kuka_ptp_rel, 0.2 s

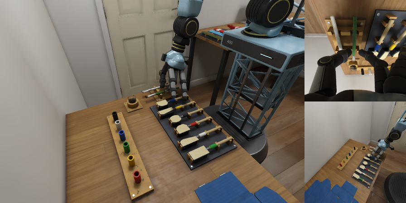R joints 17 30 11 140 -9 -11 -89, 567 -29 65, 37 7 -93, -1 100 7, 19, tips 0 -23 176, 30 125 157, 0 20 178, -30 125 157. Torso joints 491. Camera 861 539 495, -28 -72 -64, -92 40 -4

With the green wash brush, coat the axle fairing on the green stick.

PTP_REL {A1 -0.08, A2 1.78, A3 -0.20, A4 -0.51, A5 1.23, A6 -1.22, A7 -1.55}
GRIP(17.4)
SET_thumb({thumb_x 0.0, thumb_y 1.4, thumb_z -0.1})
SET_middle({middle_x 0.0, middle_y -2.4, middle_z -0.1})
